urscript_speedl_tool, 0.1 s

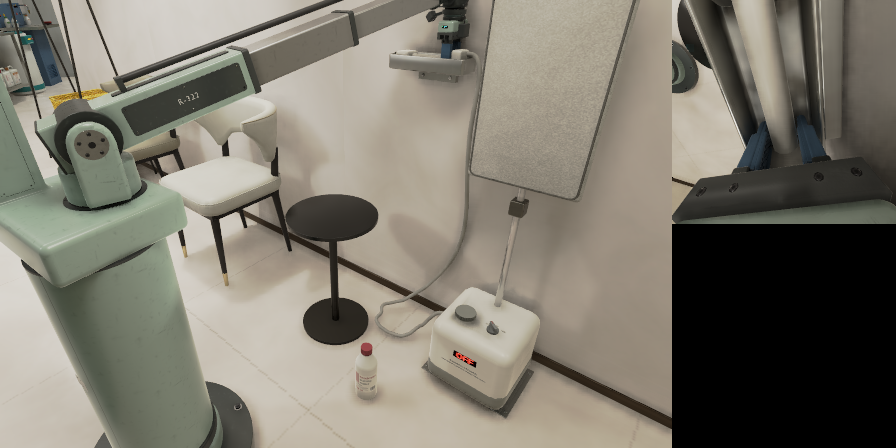R 346 208 1352, 0 100 -1, 67 0 74, 37. Camera 1231, -1 49 87, 100 3 0

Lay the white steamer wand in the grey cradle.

speedl(in_tool([0.000, 0.000, 0.000, 0.00, 0.00, 0.00]), a=5)
rq_move(139)
